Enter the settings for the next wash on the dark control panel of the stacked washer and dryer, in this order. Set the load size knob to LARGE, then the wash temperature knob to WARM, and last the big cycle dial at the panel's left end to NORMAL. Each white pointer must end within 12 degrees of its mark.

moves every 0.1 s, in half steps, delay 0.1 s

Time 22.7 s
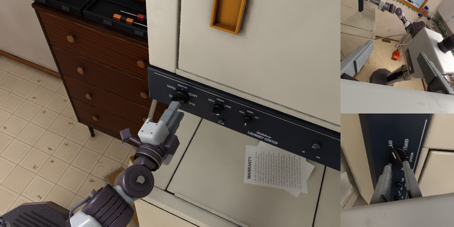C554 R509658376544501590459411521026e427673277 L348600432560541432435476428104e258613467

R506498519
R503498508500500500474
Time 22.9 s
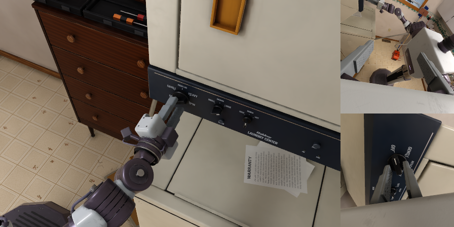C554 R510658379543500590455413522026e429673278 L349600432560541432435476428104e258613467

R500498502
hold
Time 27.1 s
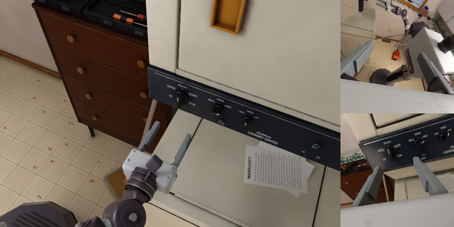C554 R506658355544500590590500456070e419683279 L349600432560541432435476428104e258613467

hold
hold
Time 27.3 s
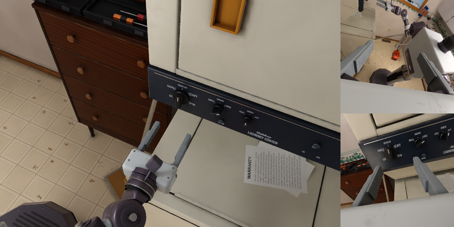C554 R506658356544500590590500456070e419683279 L349600432560541432435476428104e258613467

hold
hold
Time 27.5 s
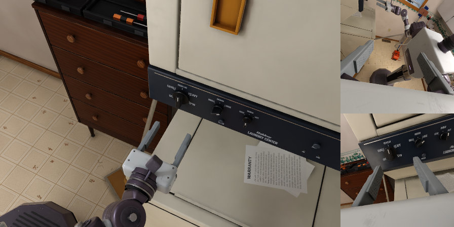C554 R506658355544500590590500456070e419683279 L349600432560541432435476428104e258613467

hold
hold
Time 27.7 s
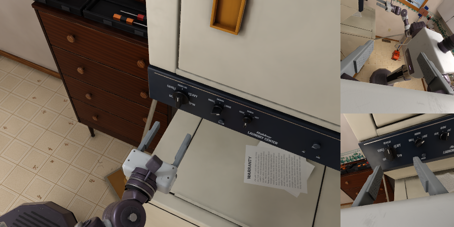C554 R506658355544500590590500456070e419683279 L349600432560541432435476428104e258613467

hold
hold
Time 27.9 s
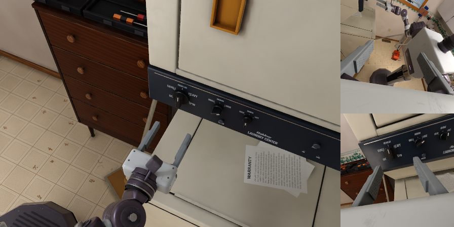C554 R506658356544500590590500456070e419683279 L349600432560541432435476428104e258613467

done
